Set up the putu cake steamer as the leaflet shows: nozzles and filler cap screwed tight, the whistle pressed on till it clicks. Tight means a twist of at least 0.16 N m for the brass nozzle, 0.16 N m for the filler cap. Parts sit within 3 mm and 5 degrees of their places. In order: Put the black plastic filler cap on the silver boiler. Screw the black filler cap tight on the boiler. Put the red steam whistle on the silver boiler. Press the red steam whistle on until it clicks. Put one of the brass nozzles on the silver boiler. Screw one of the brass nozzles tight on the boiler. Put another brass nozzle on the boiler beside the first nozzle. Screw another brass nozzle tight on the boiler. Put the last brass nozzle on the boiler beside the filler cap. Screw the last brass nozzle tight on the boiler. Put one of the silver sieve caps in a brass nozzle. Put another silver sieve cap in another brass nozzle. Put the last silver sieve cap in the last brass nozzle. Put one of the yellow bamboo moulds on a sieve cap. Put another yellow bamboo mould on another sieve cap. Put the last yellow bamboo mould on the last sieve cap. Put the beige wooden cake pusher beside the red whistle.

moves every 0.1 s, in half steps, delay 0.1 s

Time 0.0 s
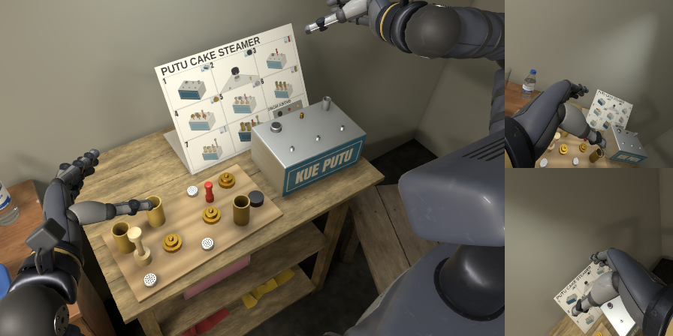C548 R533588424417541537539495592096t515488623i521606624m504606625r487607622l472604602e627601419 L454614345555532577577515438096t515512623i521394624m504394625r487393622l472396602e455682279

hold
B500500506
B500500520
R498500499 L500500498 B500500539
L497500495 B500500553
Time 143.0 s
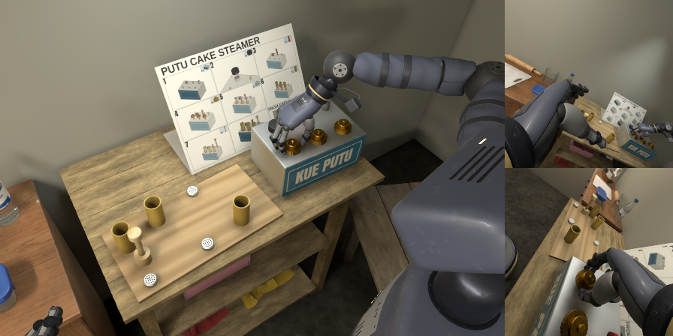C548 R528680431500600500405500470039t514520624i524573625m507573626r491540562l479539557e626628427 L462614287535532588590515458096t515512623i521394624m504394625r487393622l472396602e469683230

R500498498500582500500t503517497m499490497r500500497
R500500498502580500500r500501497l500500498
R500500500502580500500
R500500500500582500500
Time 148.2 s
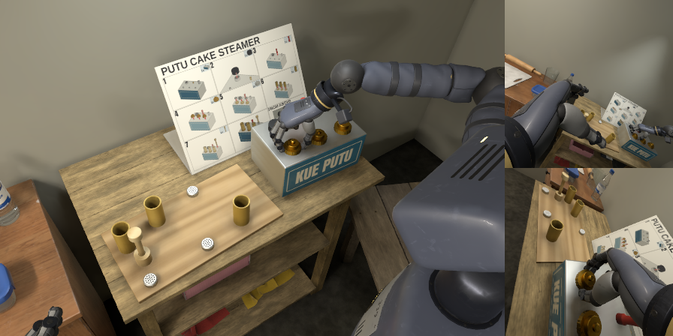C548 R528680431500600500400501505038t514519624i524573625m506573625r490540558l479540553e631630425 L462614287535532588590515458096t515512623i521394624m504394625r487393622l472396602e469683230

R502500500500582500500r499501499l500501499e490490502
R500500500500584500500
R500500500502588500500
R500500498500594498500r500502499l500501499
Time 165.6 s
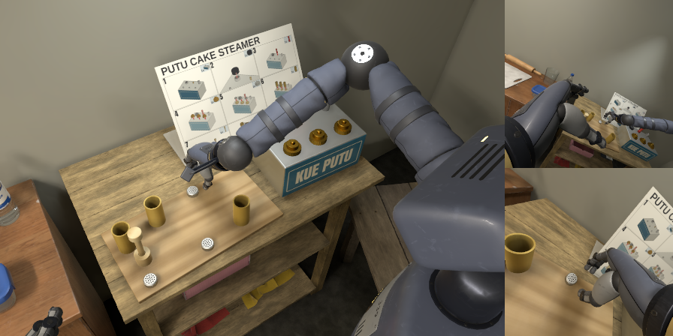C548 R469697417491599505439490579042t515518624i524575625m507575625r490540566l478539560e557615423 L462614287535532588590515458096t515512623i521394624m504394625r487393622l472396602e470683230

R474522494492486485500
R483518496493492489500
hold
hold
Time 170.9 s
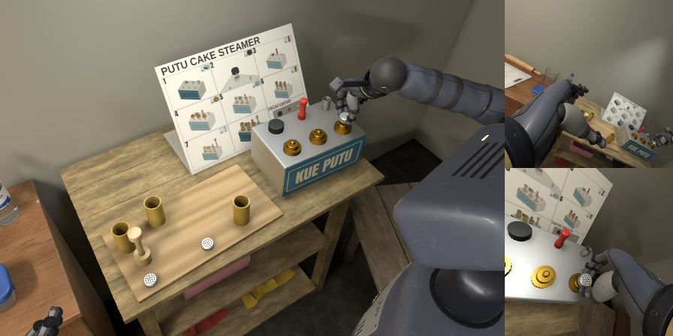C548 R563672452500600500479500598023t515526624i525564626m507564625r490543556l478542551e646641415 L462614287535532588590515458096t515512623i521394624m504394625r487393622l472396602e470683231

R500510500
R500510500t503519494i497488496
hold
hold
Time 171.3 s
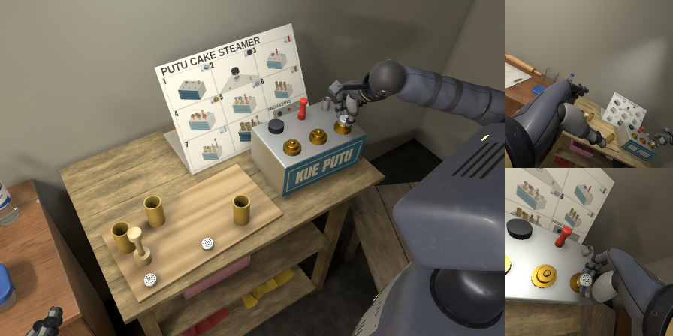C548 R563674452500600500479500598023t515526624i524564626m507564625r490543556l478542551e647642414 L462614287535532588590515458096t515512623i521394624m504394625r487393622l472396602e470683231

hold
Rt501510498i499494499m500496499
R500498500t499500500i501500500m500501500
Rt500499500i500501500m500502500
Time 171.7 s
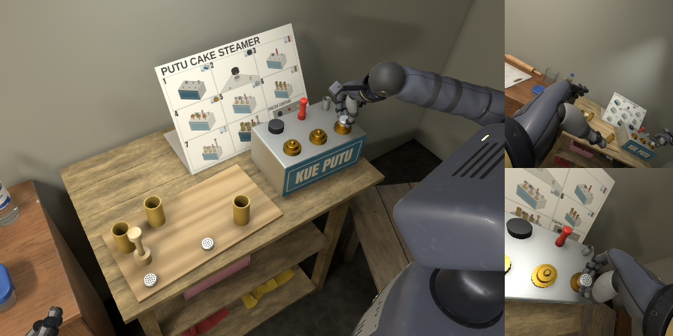C548 R563674452500600500479500598024t516525624i523564626m507564625r490543556l478542551e647642414 L462614287535532588590515458096t515512623i521394624m504394625r487393622l472396602e470683231

Rt500498500i500503500m500503500
Rt500497500i499504500m500503500
Rt500494500i500509500m500508500r500499502l500499501
Rt500495500i500507500r500500504l501497503
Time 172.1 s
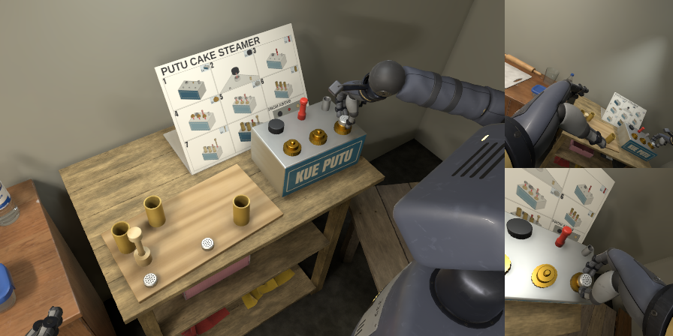C548 R563674452500600500479500598030t516523624i524568626m507567626r490543556l478542551e647642414 L462614287535532588590515458096t515512623i521394624m504394625r487393622l472396602e470683231

Rt500498500r500499504l501498505
R500496500m500502500r500497504
R500480500502498501500i500501499r500497504l500500502
R495464495504498501500r500499504l500501503
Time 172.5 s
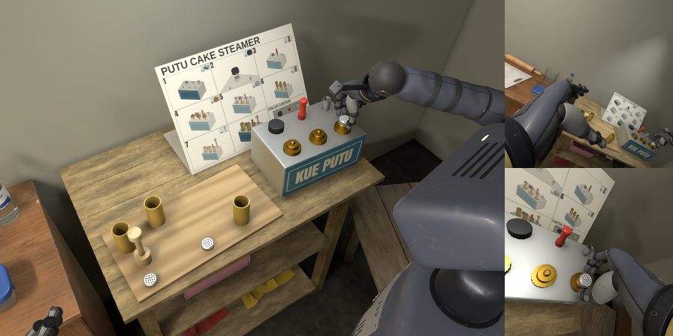C548 R563674452500600500479500598041t515519624i524574626m507574626r490542561l479539555e647642414 L462614287535532588590515458096t515512623i521394624m504394625r487393622l472396602e470683231

R471460480509494504500r500501503
R442464465514486505500r500500502l500500503
R425478454518480506500r500500502
R418494452519474510500
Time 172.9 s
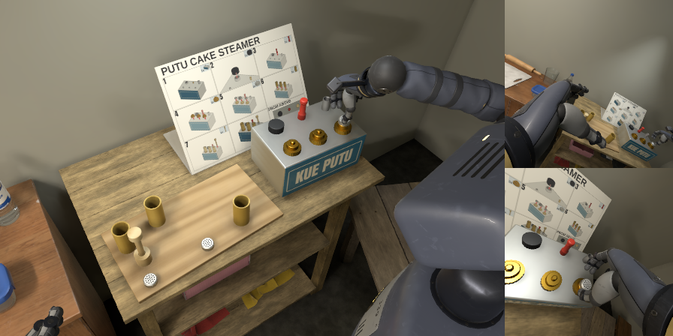C548 R556666448497600507474493596041t515519624i524575625m507575626r490541565l478540558e643637417 L462614287535532588590516458096t515512623i521394624m504394625r487393622l472396602e470683231

R416506450519472512500
R418512450517472510500
R417514448514470509500
R417514448510470508500
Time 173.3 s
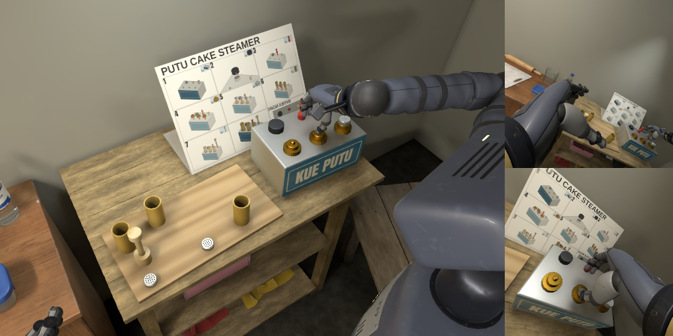C548 R538666438488597519456477587041t515519624i524575625m507575626r490540566l478539559e634629423 L462614287535532588590515458096t515512623i521394624m504394625r487393622l472396602e470683231

R421514445505470505500e436458524
R425514444503470503500
R426514442500472502500
R427516437500472500500
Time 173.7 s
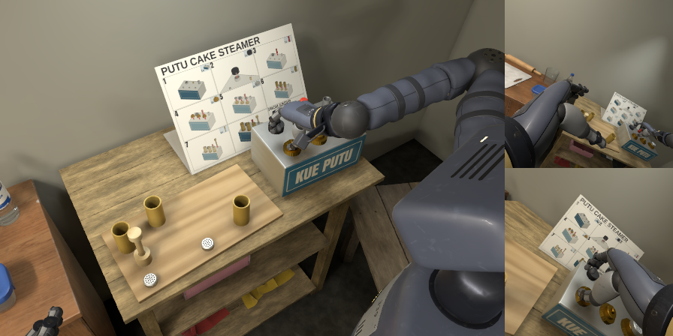C548 R520669426479596521438470573041t515519624i524575625m507575626r490540566l478539559e619620429 L462614287535532588590515458096t515512623i521394624m504394625r487393622l472396602e469683230

R430514433500470500500e418472510
R434514432500470500500e421474505
R437514429500472502500e420484503
R441514426500472502500e419492499
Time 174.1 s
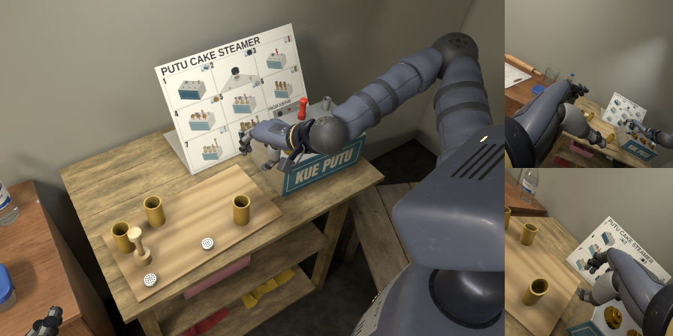C548 R504673411476596516424471557041t515519624i524575625m507575626r490540566l478539559e601614431 L462614287535532588590515458096t515512623i521394624m504394625r487393622l472396602e469683230

R442516423502470501500e421494497
R445522425502470500500e420496491
R445530427498472492500e419496487
R446538431497472486500e417496481
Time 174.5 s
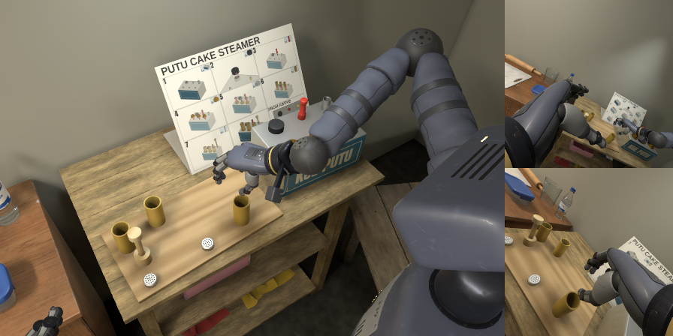C548 R490677394472595512413470539041t515519624i524575625m507575626r490540566l478539559e582612430 L462614287535532588590515458096t515512623i521394624m504394625r487393622l472396602e469683230

R450552438496470483500e421502478
R459566448495470479500e426510477
R471570464497472478500e442514481
R483570481497476478500e457514486
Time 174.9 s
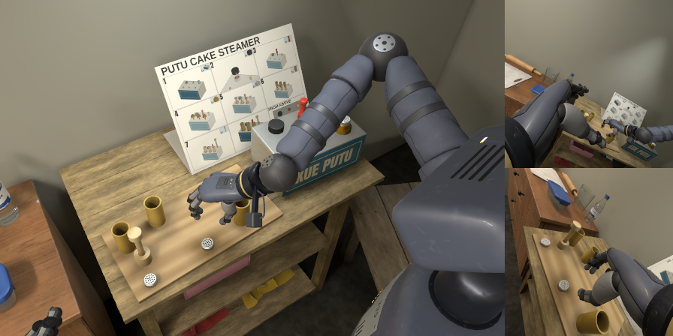C548 R480688380484599504403484519041t515519624i524575625m507575626r490540566l478539559e564612426 L462614287535532588590515458096t515512623i521394624m504394625r487393622l472396602e469683230

R492556494495482481500e468504485
R496536499496488484500
R498516500
hold
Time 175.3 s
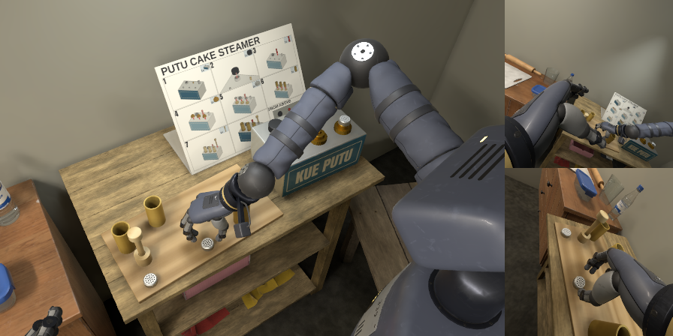C548 R478701377499600500400499505041t515519624i524575625m507575626r490540566l478539559e556613422 L462614287535532588590515458096t515512623i521394624m504394625r487393622l472396602e469683230

hold
hold
R500516500
R500530500500500498500t500504500i500497500m500495499
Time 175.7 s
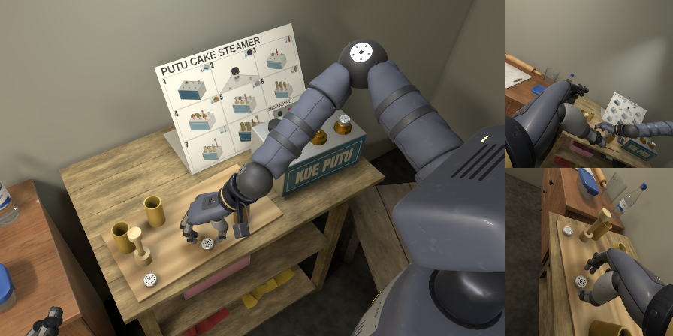C548 R478701377499600500400499504041t515519624i524575625m507575626r490540566l478539559e556614422 L462614287535532588590515458096t515512623i521394624m504394625r487393622l472396602e469683230

R502530500t500505500i500496500m500494499
R500518502i500496500m500495500
R500508500t499504500i500496500m500496500
R500502500t499504500i500496500m500496500
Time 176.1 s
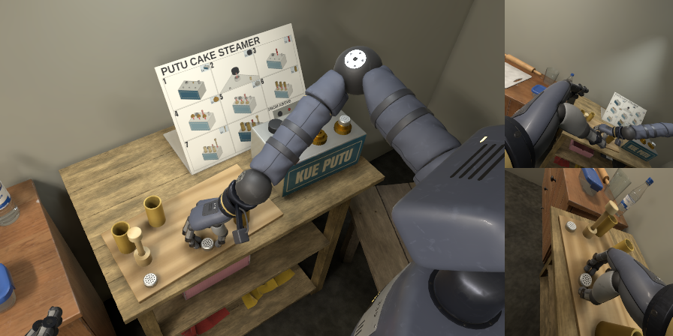C548 R478707377500600500400500504032t516523624i524572625m507569625r490540566l478539559e555618423 L461614287535532588590515458096t515512623i521394624m504394625r487393622l472396602e469683230

R500500500500498500500t500504500i500496500m500495500
Rt500499500i500496500m499500500
Ri500496500m500501500
Ri500496501
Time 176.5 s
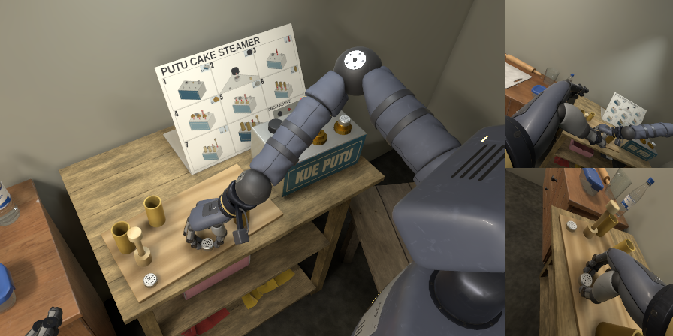C548 R478707377500600500400500503027t515525625i524567625m506567626r490540566l478539559e555618423 L462614287535532588590515458096t515512623i521394624m504394625r487393622l472396602e469683230

R502496500500500502500t500502500i500501500m500499500
R502480500501502506500t501509498i500499499m500496499r500500499
R504458501502504510500t501512497i499498498m500495498r500500497l501500497
R513430509504510517500i499496499e541476515
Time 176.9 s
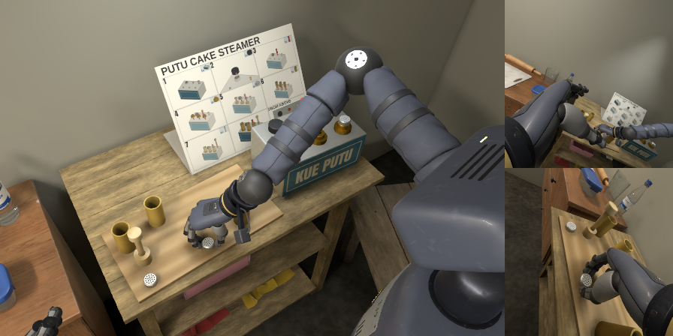C548 R478705377498600500400498504026t515525624i524566625m506567625r490540566l478539559e556618423 L461614287535532588590515458096t515512623i521394624m504394625r487393622l472396602e469683230

R525414519504518524500t501511498i499494499m500494498r500500497e558474519
R541414533505522528500t501512497i499493498m499493497r500500497l501501498
R555424548506522525500t501514497i499492498m499492498l501501498
R566438558505524519500t501516495i499492497m500492497r500500497l500500498
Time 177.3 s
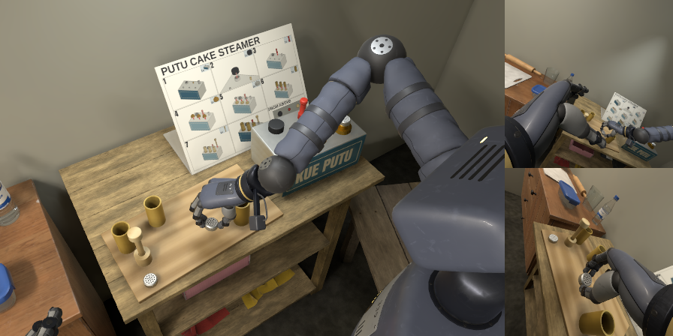C548 R483688381482598505403481515024t515527624i523566625m506566625r490540562l479540556e569614428 L462614287535532588590515458096t515512623i521394624m504394625r487393622l472396602e469683230

R571452565503524512500t501518495i499491498m500491497r500500497l500500498e607498517
R574464568503524505500l500500498e607496509
R575472572502524500500t501518495r500501497l500501498e609502500
R575474572501524496500l500501498e610516496
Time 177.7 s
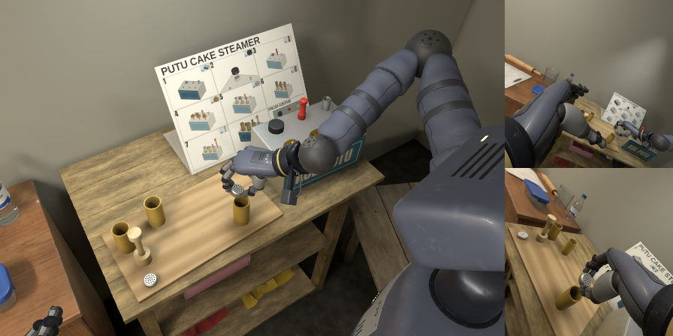C548 R498677396473595512410470532023t515527624i524565625m506566625r490540559l479540553e593614432 L462614287535532588589515458096t515512623i521394624m504394625r487393622l472396602e470683231

R575476572501524496500e611538492
R578476574501524498500r499501499l500501499
R578476574501524498500
R575474572499524496500
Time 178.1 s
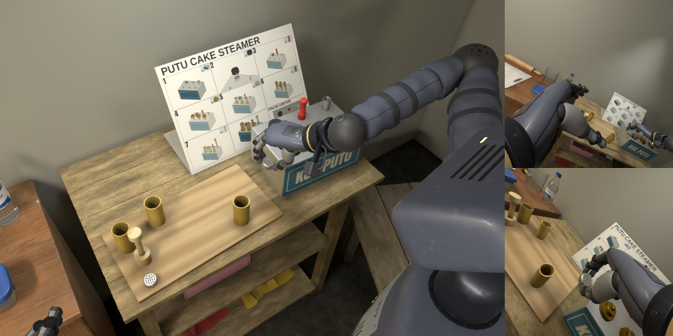C548 R515671412477596517417471548023t515527624i524565625m506566625r490541557l478541551e618621429 L462614287535532588590515458096t515512623i521394624m504394625r487393622l472396602e469683230

R573476573499526494500r500502499
R574480575493526489500
R572484575486524485500
R566496570480524484500
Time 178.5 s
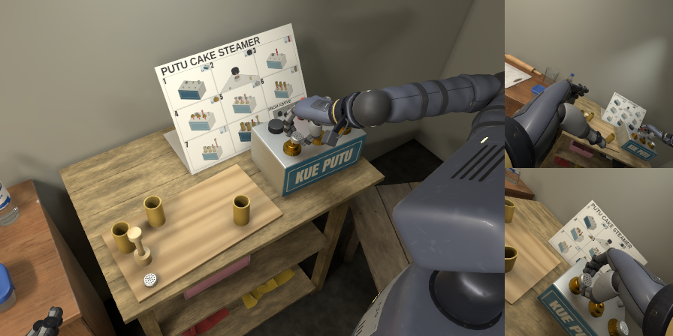C548 R532666428485597518426476563023t515527624i524565625m506566625r490543556l478542551e637632422 L462614287535532588589515458096t515512623i521394624m504394625r487393622l472396602e469683230

R558508560478522485500
R537520541480518486500
R515526521483512490500
R504516507
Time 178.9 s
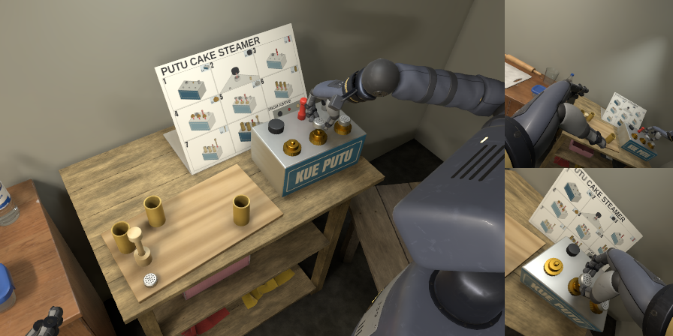C548 R545667441497600504436495577023t515527624i524565625m506566625r490543556l478542551e642635419 L462614287535532588590515458096t515512623i521394624m504394625r487393622l472396602e469683230

R500504502
R502500500
hold
R500500500500500498500
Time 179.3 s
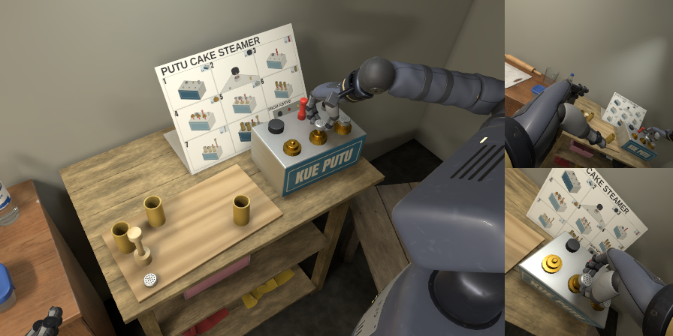C548 R545670441499600500438500578023t515527624i524565625m506566625r490543556l478542551e641635419 L462614287535532588590515458096t515512623i521394624m504394625r487393622l472396602e469683230

R500504500
R500510500
R500512500
R500510500
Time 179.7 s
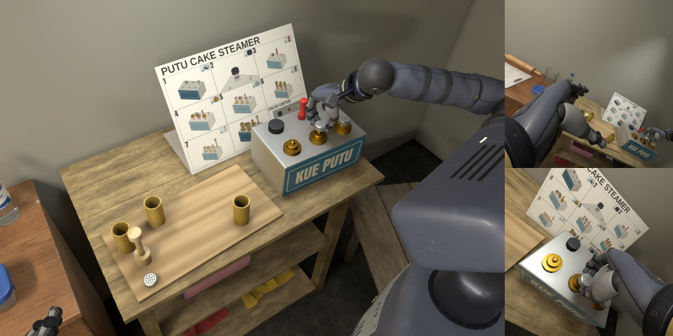C548 R545671441500600500438500578023t515527624i524565625m506566625r490543556l478542551e641635419 L462614287535532588590515458096t515512623i521394624m504394625r487393622l472396602e469683230

R500510500
R500510500
R500510500
R500510500
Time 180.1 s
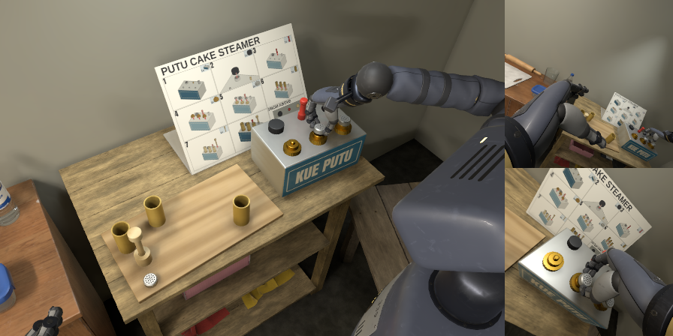C548 R545673441500600500438500578023t515527624i524565625m506566625r490543556l478542551e641635419 L462614287535532588590515458096t515512623i521394624m504394625r487393622l472396602e469683230

hold
hold
hold
R502500500t500509498i499495499m500496499
Rt499500500i500499500m500499500
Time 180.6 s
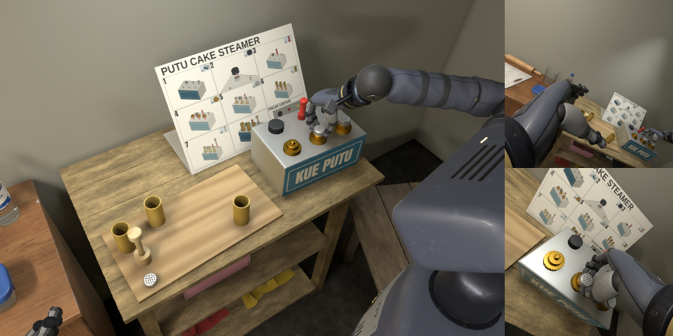C548 R545674441500600500438500578023t515527624i524565625m506565625r490543556l478542551e641635419 L462614287535532588590515458096t515512623i521394624m504394625r487393622l472396602e469683230

R500498500t500498500i500501500m500501500
Rt500497500i500503500m500503500
R500500500t500497500i500504500m500504500
Rt500495500i500507500m500506500r500499502l500499501
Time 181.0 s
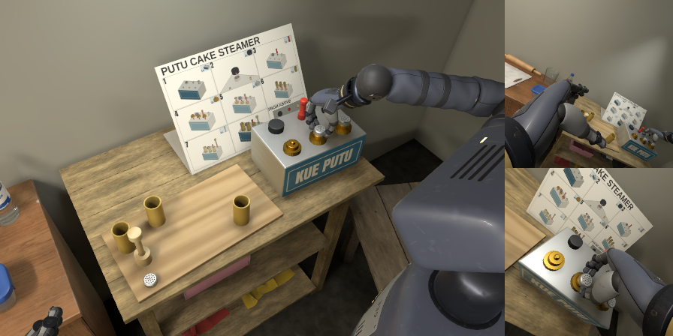C548 R546674441500600500438500578029t515524624i524567625m506568625r490543556l478542551e641635419 L462614287535532588590515458096t515512623i521394624m504394625r487393622l472396602e469683230

Rt500496500m500505500r500496504l500500503
Rr500499505l500499504
R500496500t500498500i500502500m500503500r500499503l501497504
R500480498r500501505l501498505
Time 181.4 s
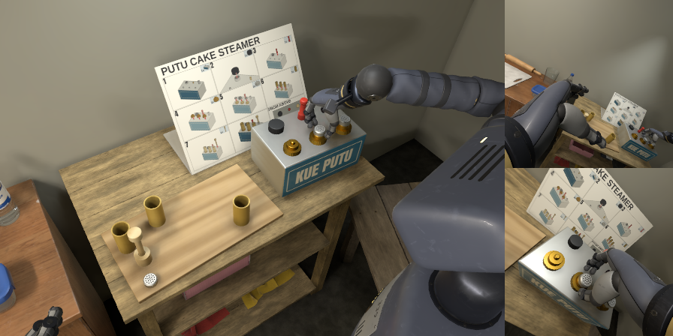C548 R546674441500600500438500578038t514520624i524574625m506573625r490541560l478541554e641635419 L462614287535532588590515458096t515512623i521394624m504394625r487393622l472396602e469683230

R494464493503502503500
R470462470510502508500
R448472445515502511500r500500502l500500502
R432494430516502515500e443452528
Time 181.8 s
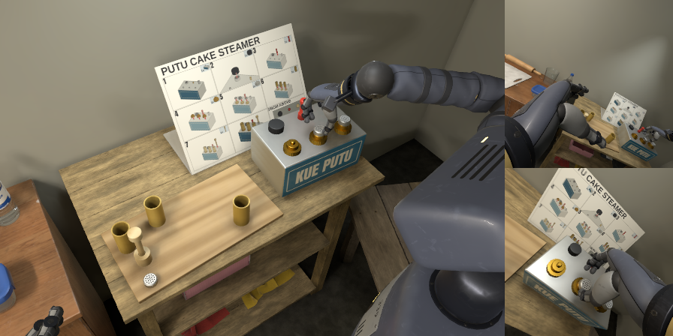C548 R541667437496600505439494579041t514519624i524574626m506575625r490541564l479539558e639634420 L462614287535532588590516458096t515512623i521394624m504394625r487393622l472396602e469683230

R426512425514502517500r500499501
R426522425512502518500r500499501
R426530425509502518500
R427530427504502516500e373456527
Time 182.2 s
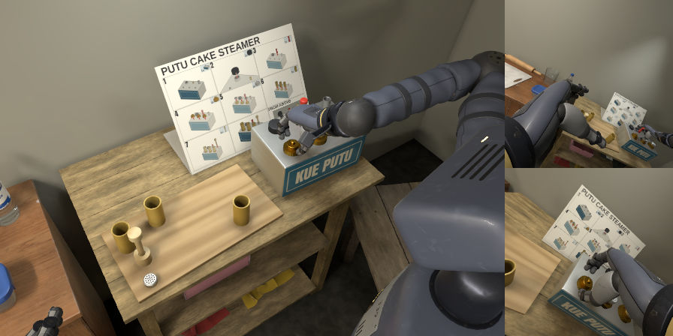C548 R525670421484597516442478578041t514519624i524574626m506575625r490540566l478539560e623622428 L462614287535532588590516458096t515512623i521394624m504394625r487393622l472396602e469683230

R427530427499502513500e362464517
R427530427494504510500e357476506
R425530430492504508500e361492497
R425528430491502506500e366500483
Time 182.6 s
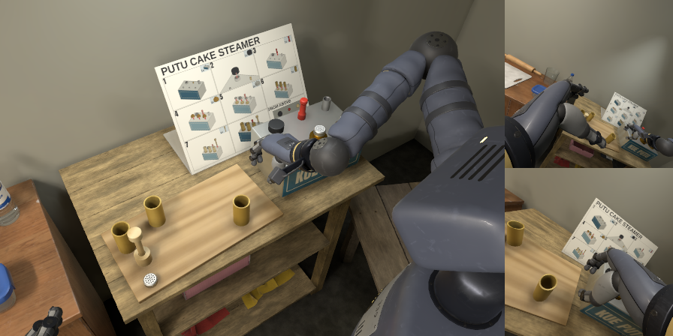C548 R508677405476596515446474580041t514519624i524574626m506575625r490540566l478539560e593614432 L462614287535532588590515458096t515512623i521394624m504394625r487393622l472396602e469683230

R425530430493502506500e373506475
R425530430493502506500e381516467
R425528430493502506500e392522462
R427528429493502504500e398526455
